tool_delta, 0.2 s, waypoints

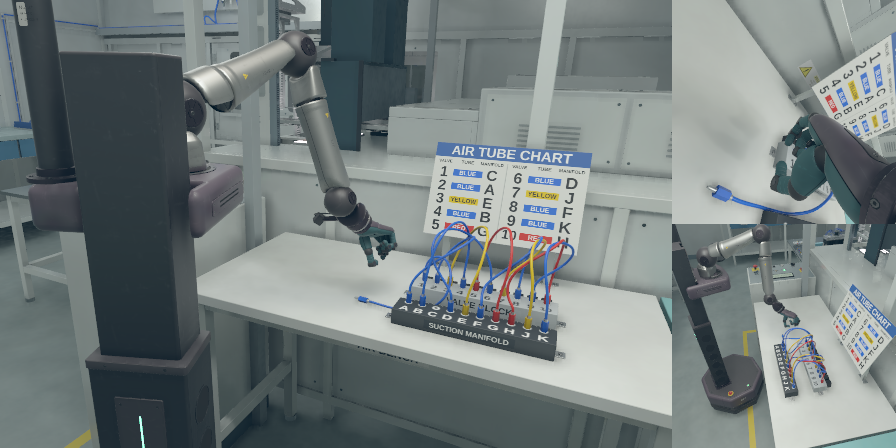R 130 463 1175, 32 94 -11, 52 -8 85, 14, tips 17 26 106, 17 68 108, 6 43 74, -10 40 66, -21 39 59. Base. Camera 554, 1 29 96, 100 -2 0

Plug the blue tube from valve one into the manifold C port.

R512454515508538499501t500500500i500500499m500501500r500500499l499500500 B500500500
